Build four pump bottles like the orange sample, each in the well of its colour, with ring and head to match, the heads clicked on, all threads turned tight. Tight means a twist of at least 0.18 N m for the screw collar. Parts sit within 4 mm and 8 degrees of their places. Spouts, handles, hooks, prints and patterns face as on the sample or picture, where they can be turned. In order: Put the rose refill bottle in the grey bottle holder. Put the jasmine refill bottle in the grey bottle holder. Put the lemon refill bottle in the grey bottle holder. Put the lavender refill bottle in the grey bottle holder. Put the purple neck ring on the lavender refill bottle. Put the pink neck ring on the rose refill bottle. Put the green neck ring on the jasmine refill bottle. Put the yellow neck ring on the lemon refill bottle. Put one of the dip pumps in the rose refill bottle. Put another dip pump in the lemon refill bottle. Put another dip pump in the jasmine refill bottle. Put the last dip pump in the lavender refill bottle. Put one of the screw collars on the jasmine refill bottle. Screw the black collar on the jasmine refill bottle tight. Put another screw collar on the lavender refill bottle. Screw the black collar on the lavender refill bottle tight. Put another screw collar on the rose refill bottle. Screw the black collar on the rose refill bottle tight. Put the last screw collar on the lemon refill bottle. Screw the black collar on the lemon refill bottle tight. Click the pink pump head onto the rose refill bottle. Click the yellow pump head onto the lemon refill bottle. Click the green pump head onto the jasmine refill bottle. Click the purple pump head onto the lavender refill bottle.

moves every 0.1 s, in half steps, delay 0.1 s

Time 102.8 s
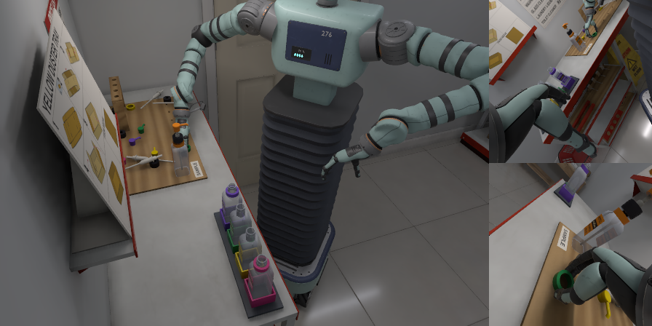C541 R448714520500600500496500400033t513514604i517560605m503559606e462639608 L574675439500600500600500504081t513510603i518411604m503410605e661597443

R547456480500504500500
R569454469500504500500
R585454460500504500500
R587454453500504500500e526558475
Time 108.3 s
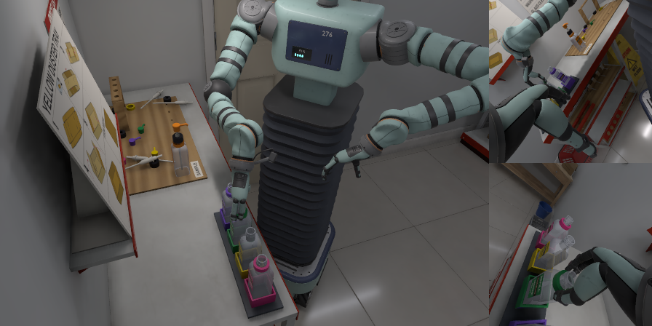C541 R501683411498600500479500402037t512512604i518562606m503561605e483646504 L574675439500600500600500504081t513510603i518411604m503410605e662597443

Rt500497500
Rt501500500
Rt500501500m501502500
hold
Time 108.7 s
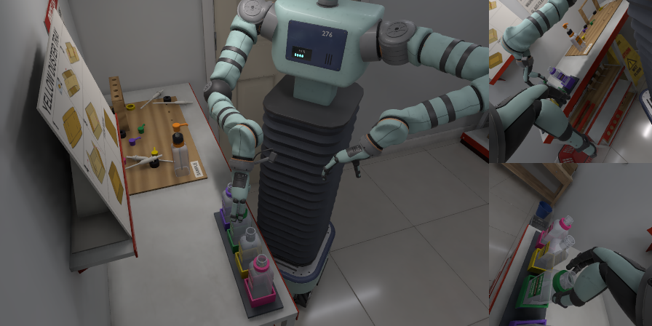C541 R501683411498600500479500402046t513510605i518568606m503568605e483646504 L574675439500600500600500504081t513510603i518411604m503410605e662597443

Rt500501500
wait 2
R497474505500502500500t500495500i500505500m500506500
R495450510501504502500t500489500i500511500m500512500
R489438523500504503500t500487500i500513500m500513500
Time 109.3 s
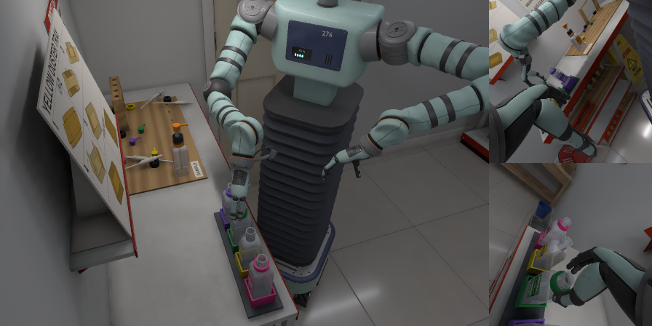C541 R501679411498600500478500402050t513509605i518571606m504570605e482645504 L574675439500600500600500504081t513510603i518411604m503410605e662597443

R476434540501504504500t500490500
R462438560501506504500e460504527
R452446576501508504500m500502500e452510539
R447458586503506503500
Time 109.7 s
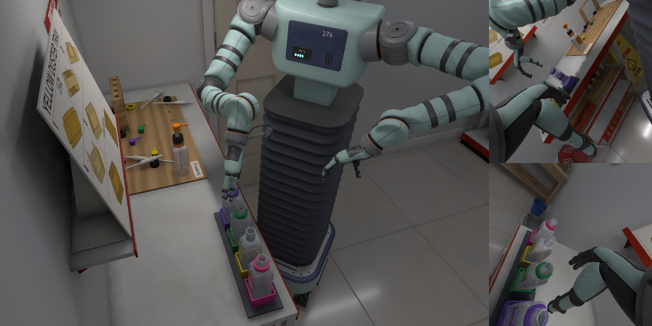C541 R495666421495600500474499403072t512497605i518582606m504581605e476645507 L574675439500600500600500504081t513510603i518411604m503410605e662597443

R446468587503506503500
R444474588503506503500
R444478591503504503500
R443482593503504503500
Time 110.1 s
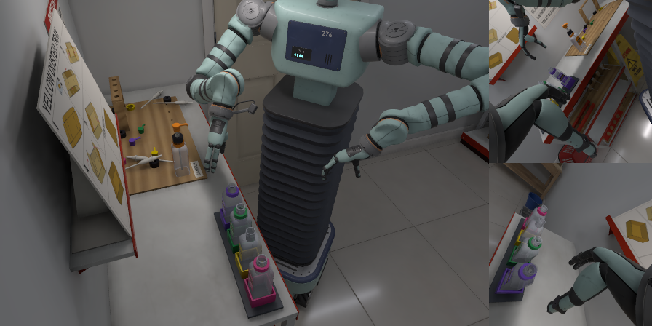C541 R483659440493600501470499405073t512496605i518582606m504582605e466650520 L574675439500600500600500504081t513510603i518411604m503410605e662597443

R443486593503504503500
R443490593504504502500
R443492593504504502500
R443494593503504503500
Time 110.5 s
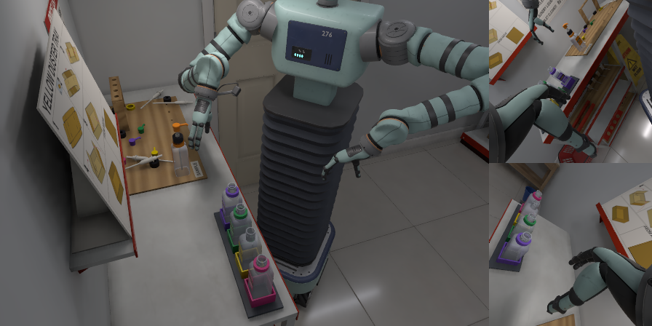C541 R471656460491600502467499405073t512496605i518582606m504582605e457651537 L574675439500600500600500504081t513510603i518411604m503410605e662597443

R443498593503504503500e475496596
R443500593503504500500e483496600
R443500593501504502500e492494603
R443502593503504503500e501494605
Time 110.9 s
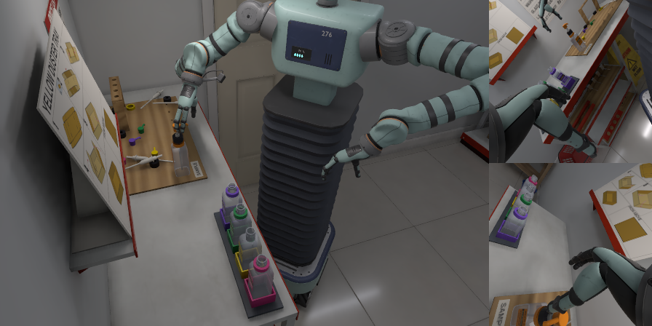C541 R458656480490599503465499406073t512496605i518582606m504582605e452651558 L574675439500600500600500504081t513510603i518411604m503410605e662597443

R443504593503504503500e512494601
R444506591503504503500e523498599
R444508591503504503500e533502593
R443508593501504502500e541504586
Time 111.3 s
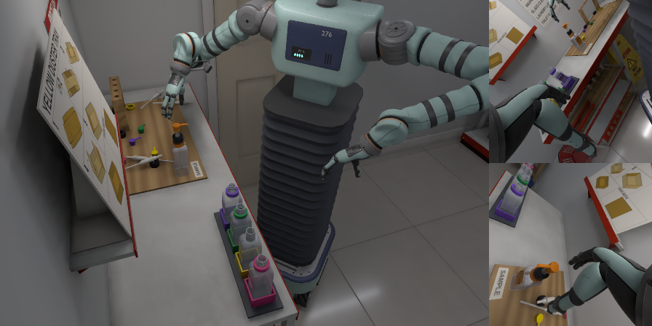C541 R446657500488599504463499407073t512496605i518582606m504582605e455650581 L574675439500600500600500504081t513510603i518411604m503410605e661597443

R444510591501504502500e547508578
R444512591503504503500e551508567
R444514591503504503500e553510557
R444516591503504503500e551510549
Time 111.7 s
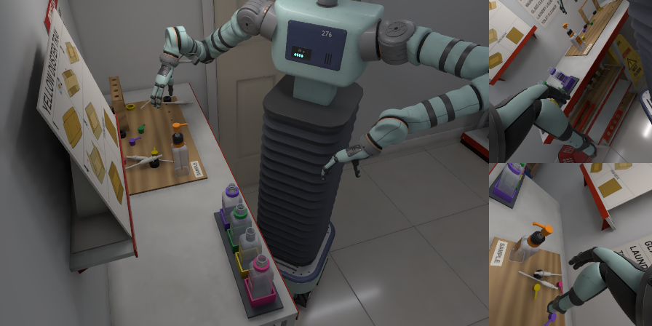C541 R434660520487599505460499408073t512496605i518582606m504582605e465652599 L574675439500600500600500504081t513510603i518411604m503410605e661597443

R444518591503504503500e548508540
R443518590503506503500e545508533
R443520590e538508525
R446524590503504503500e533508519
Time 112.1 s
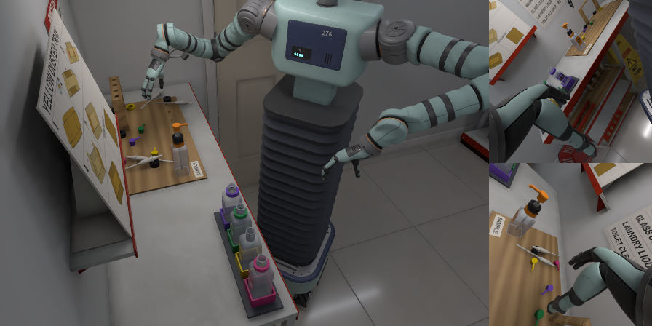C541 R421664540486599506458499409073t512496605i518582606m504582605e476654607 L574675439500600500600500504081t513510603i518411604m503410605e661597443

R446528590503506503500e529508515
R446530587503506503500e521506508
R446532587503504503500e515506505
R447534586501504504500e510506499
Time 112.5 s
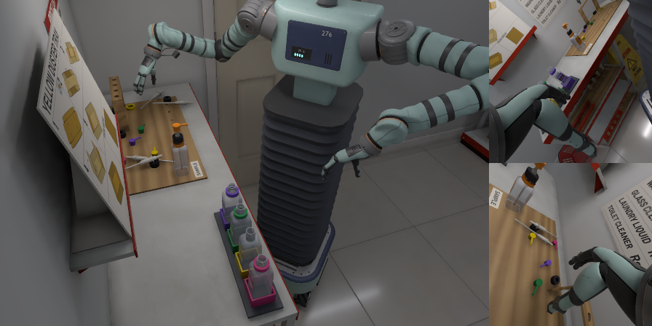C541 R409671559484598507455500411073t512496605i518582606m504582605e482656611 L574675439500600500600500504081t513510603i518411604m503410605e661597443

R449538584503506503500e505506496
R449544584503506503500e498506491
R451550580504506505500
R454558575504506505500
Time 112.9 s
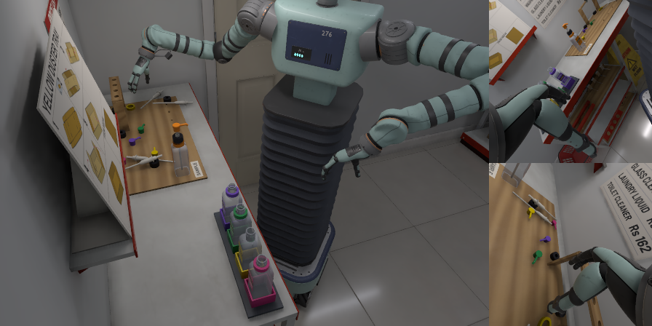C541 R398680578483598508452499412073t512496605i518582606m504582605e482657610 L574675439500600500600500504081t513510603i518411604m503410605e661597443

R457564569503506503500
R465574560504506505500
R473580548504508505500
R482568529504506505500
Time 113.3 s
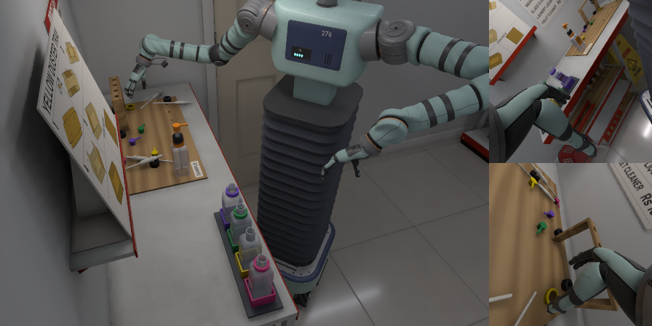C541 R389696592481598511449500414073t512496605i518582606m504582605e479658606 L574675439500600500600500504081t513510603i518411604m503410605e661597443

R493550514503504503500
R500528506
R501508502501502502500
hold
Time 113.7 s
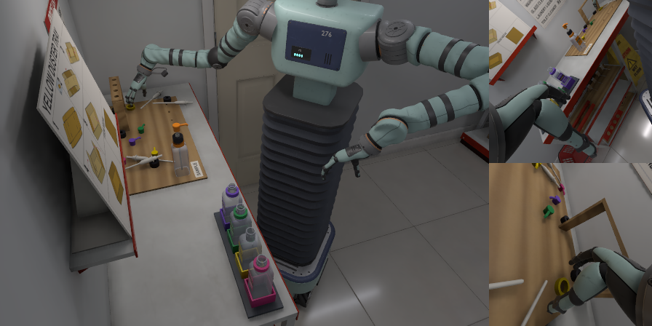C541 R388706595480597512447500415073t512496605i518582606m504582605e478660602 L574675439500600500600500504081t513510603i518411604m503410605e661597443

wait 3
R502496499
hold
R503496500
R503496500
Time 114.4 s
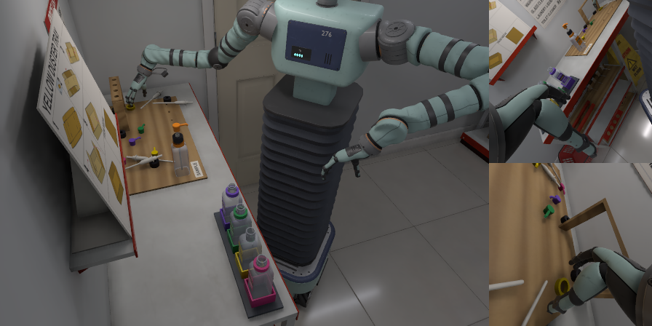C541 R388705594480597513446500416073t512496605i518582606m504582605e478660602 L574675439500600500600500504081t513510603i518411604m503410605e661597443

hold
R502500499t500502500i500499500m500498500
R497514500t500504500i500497500m500496500e495506486
R491526502t500504500m500496500
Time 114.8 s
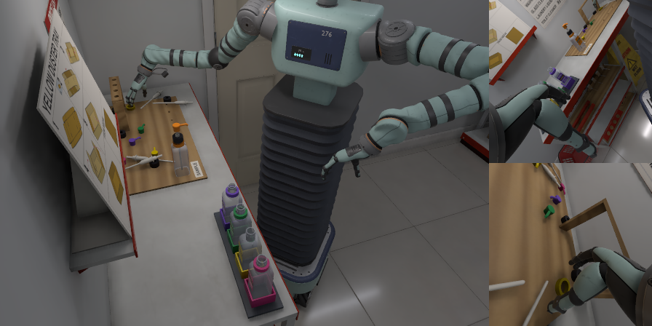C541 R388706594480597513446500416072t513497605i518582606m504581605e479660602 L574675439500600500600500504081t513510603i518411604m503410605e661597443

R480524507t500504500i500497500m500495500
R470514511t500504500i500497500m500495500
R468512506501500502500t500504500m500495500
R473514500t500504500i500497500m500495500
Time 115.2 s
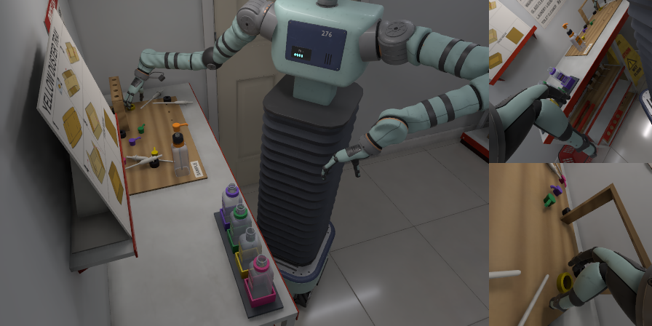C541 R382712596480597512446500416062t513502605i518578606m504576605e473659598 L574675439500600500600500504081t513510603i518411604m503410605e661597443

R480512496t500504500i500497500m500495500
R485510495t500504500m500495500
Rt500504500i500497500m500495500
R499498498t500504500i500497500m500495500
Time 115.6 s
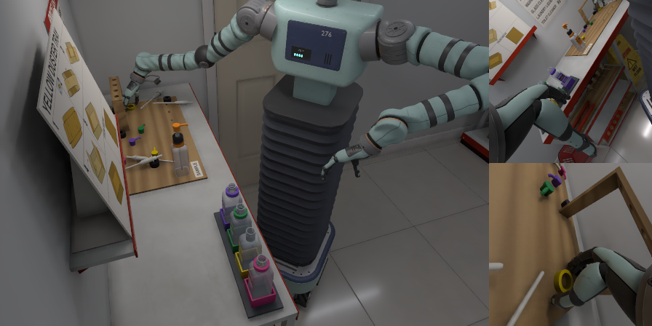C541 R378715595479597513446500416053t513507605i518575606m504570606e466655595 L574675439500600500600500504081t513510603i518411604m503410605e661597443

Rt500504500m500495500
Ri500497500m500495500
Rt500504500i500497500m500495500
Rt500504500m500495500
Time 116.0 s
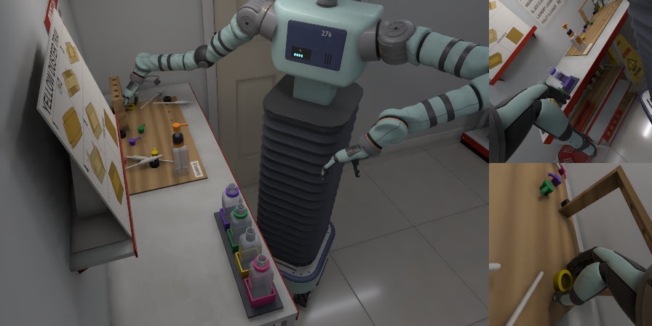C541 R378715595479597513446500416045t513511605i518571606m504564606e465655594 L574675439500600500600500504081t513510603i518411604m503410605e661597443

Rt500504500i500497500m500494500
Rt500504500i500496500m500494500
Rt500499500m500499500
Ri500495500
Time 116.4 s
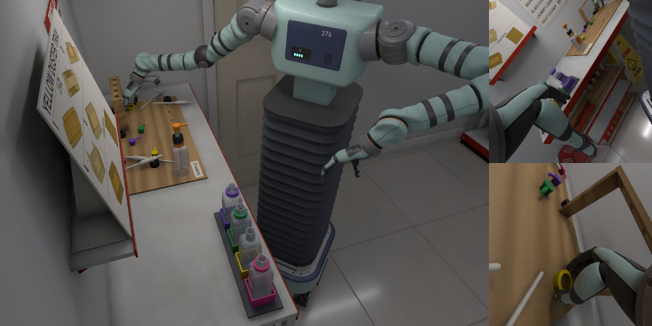C541 R378715595479597513446500416038t513513605i518567606m504559606e465655594 L574675439500600500600500504081t513510603i518411604m503410605e661597443

Ri500494499
Ri500494499
Ri500494500
hold
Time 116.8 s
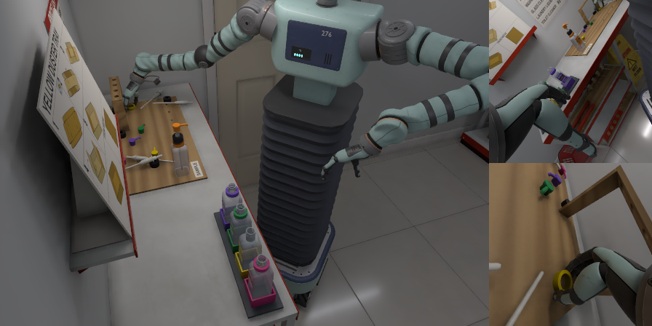C541 R378715595479597513446500416036t513512605i518561605m504560606e465655594 L574675439500600500600500504081t513510603i518411604m503410605e661597443

Ri500496500
Rt500504499i500499499m500498499
R504494502t500509499i500497499m500496499
R509484508t501513498i500495498m500495498
R516472512i500494499m500496499
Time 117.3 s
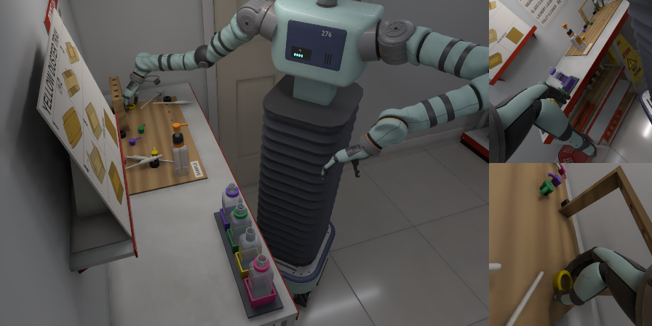C541 R378715595479597513446500416034t513512604i518559605m504559605e466655595 L574675439500600500600500504081t513510603i518411604m503410605e661597443

R528472510t501512499i500493499m500495499
R533476508
R528466505
R518448500
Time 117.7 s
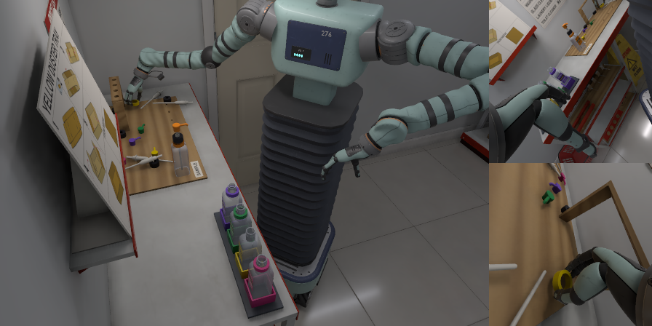C541 R383710598479597513446500416033t513514605i518559605m504559605e473658599 L574675439500600500600500504081t513510603i518411604m503410605e661597443

R509426495
R507410486499498498500
R512408468e507488520
R520414450500498500500e509494513
